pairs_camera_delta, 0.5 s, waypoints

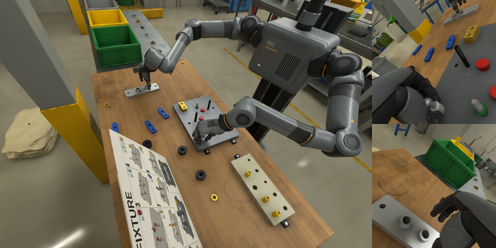R -221 -228 918, -8 65 76, -49 -69 53, 68, tips 17 4 124, 27 89 125, 6 89 125, -16 89 121. L 75 60 718, -10 64 76, 98 19 -3, 12, tips 16 -33 123, 25 -62 124, 6 -60 124, -13 -57 121. Base. Camera 626, 7 -64 -76

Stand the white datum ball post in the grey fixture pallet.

R: position x=-2 y=+2 z=+1 rotation rx=+0.1 ry=+0.1 rz=-0.1 grip=-1 thumb thumb_x=+0 thumb_y=+0 thumb_z=+0 index index_x=+0 index_y=+0 index_z=+0 middle middle_x=+0 middle_y=+0 middle_z=+0 ring ring_x=+0 ring_y=+0 ring_z=+0 | L: position x=-3 y=+4 z=+3 rotation rx=+0.1 ry=+0.1 rz=-0.2 grip=-12 thumb thumb_x=+5 thumb_y=-28 thumb_z=-12 index index_x=-1 index_y=+15 index_z=-5 middle middle_x=+0 middle_y=+8 middle_z=-3 ring ring_x=+0 ring_y=+0 ring_z=+0 | base forward=+0 left=+0 turn_left=+0.0
